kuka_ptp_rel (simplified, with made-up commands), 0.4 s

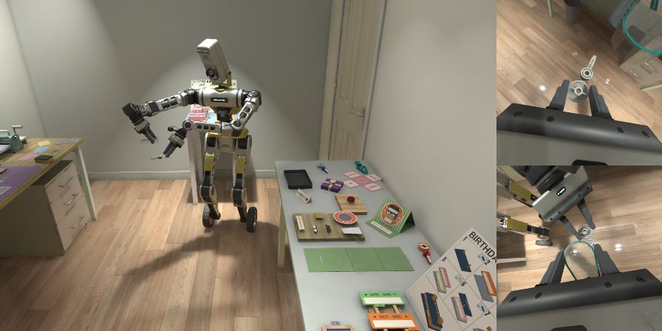R joints 80 40 -56 54 -81 108 -88, 536 -278 983, -14 49 -86, 96 27 0, 54. L joints 65 -9 -69 67 -140 60 25, 536 -209 897, 48 -51 -72, -73 -68 0, 37. Torso joints 365. Base. Camera 2190 622 1657, -89 -19 -43, -20 98 -1

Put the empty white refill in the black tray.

R: PTP_REL {A1 -0.01, A2 0.00, A3 0.00, A4 -0.04, A5 0.00, A6 0.00, A7 -0.05}
R: GRIP(48.6)
L: PTP_REL {A1 -3.09, A2 13.13, A3 1.07, A4 16.68, A5 -3.24, A6 5.59, A7 7.23}
L: GRIP(34.2)
